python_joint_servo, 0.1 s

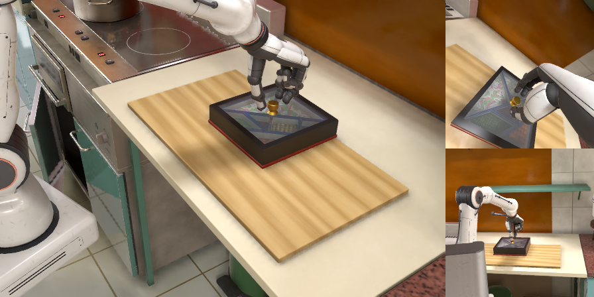R joints 31 7 105 8 37 -36, 610 -264 106, 2 0 -100, 96 -28 2, 43, tips 21 35 177, 34 99 178, 8 100 178, -14 59 84, -31 57 76. Torso joints 453. Base. Camera -262 -807 709, 63 50 -59, 62 -78 1
arm.servo_j([0.542, 0.125, 1.831, 0.142, 0.648, -0.628])
arm.gripper.move(0.043)
arm.move_thumb(0.021, 0.035, 0.177)
arm.move_index(0.034, 0.099, 0.178)
arm.move_middle(0.008, 0.100, 0.178)
arm.move_ring(-0.014, 0.059, 0.084)
arm.move_little(-0.031, 0.057, 0.076)
torso.move(0.453)
base.move(0.000, 0.000, 0.000)

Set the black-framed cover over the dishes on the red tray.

arm.servo_j([0.544, 0.086, 1.813, 0.101, 0.712, -0.619])
arm.gripper.move(0.069)
arm.move_thumb(0.021, 0.021, 0.177)
arm.move_index(0.034, 0.112, 0.178)
arm.move_middle(0.009, 0.113, 0.178)
arm.move_ring(-0.014, 0.058, 0.090)
arm.move_little(-0.030, 0.056, 0.081)
